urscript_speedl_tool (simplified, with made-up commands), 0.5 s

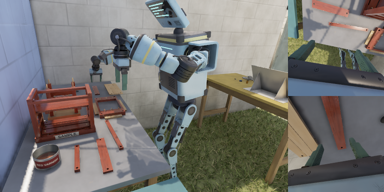R -442 481 1550, -10 97 24, -93 -1 -36, 71. L -100 244 756, 0 100 0, -37 0 93, 110. Base. Camera 1402, 1 37 93, 100 -4 0

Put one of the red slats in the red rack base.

right: speedl(in_tool([0.042, 0.014, 0.123, 0.01, -0.02, -0.02]), a=5)
right: rq_move(90)
left: speedl(in_tool([0.000, 0.000, 0.000, 0.00, 0.00, 0.00]), a=5)
left: rq_move(0)
set_base([0.000, 0.000, 0.000])
